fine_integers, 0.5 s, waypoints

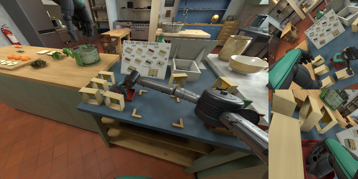R 593 90 20, 1 0 -100, 80 60 1, 37, tips 15 19 124, 21 71 125, 4 72 126, -12 66 122, -28 68 109. L 506 190 403, 0 0 -100, -98 21 -1, 68, tips 15 -5 124, 21 -88 126, 4 -88 126, -13 -89 122, -28 -91 109. Base. Head 1 34. Camera 143 2 465, 75 1 -66, 2 -100 0
59285,9013,2020,13987,28023,109,3708,1499,1920,12441,2144,7052,12539,403,7203,12557,-1238,6557,12199,-2760,6785,10941,50571,18973,40252,-19786,24391,-97,6815,1479,-527,12434,2077,-8834,12568,359,-8849,12561,-1278,-8924,12199,-2774,-9074,10862,0,0,0,181,5942

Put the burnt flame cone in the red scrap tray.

59265,9012,3066,13990,28019,105,4124,1492,1843,12442,2144,7435,12541,405,7489,12559,-1238,7531,12199,-2759,7727,10941,50563,18953,40255,-19786,24391,-97,6798,1475,-552,12435,2072,-8817,12568,356,-8831,12559,-1275,-8940,12199,-2794,-9049,10826,0,29,2,206,5945
